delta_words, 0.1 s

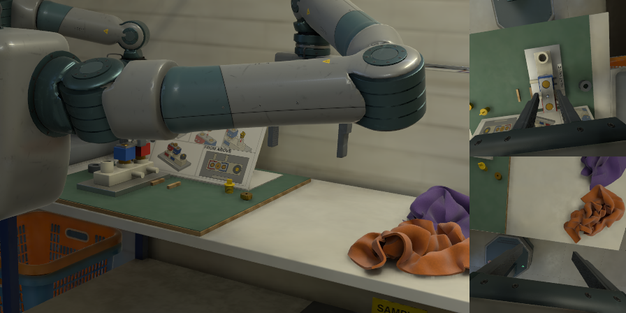R 143 275 1298, 0 100 0, 86 0 -51, 128. L -241 377 1762, 0 100 0, -86 0 51, 45. Base. Camera 495, 1 23 97, 100 -4 0

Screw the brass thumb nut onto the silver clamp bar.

R tipaway 0 L up 4 tipaway 0 B500500500
